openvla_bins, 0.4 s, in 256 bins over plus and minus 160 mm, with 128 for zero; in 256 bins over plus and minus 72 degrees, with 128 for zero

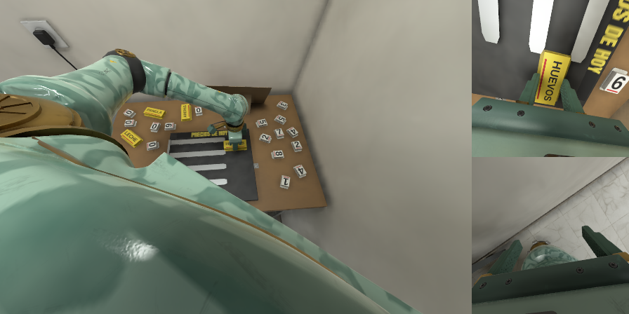R 270 584 657, 32 63 71, -31 78 -55, 110. L -4 -60 681, 0 45 89, -7 -89 45, 39. Base. Head 32 63. Camera 1413, 0 -45 -89

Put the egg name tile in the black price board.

128 128 128 128 128 128 255 63 133 127 128 128 128 67 128 128 128 128 128
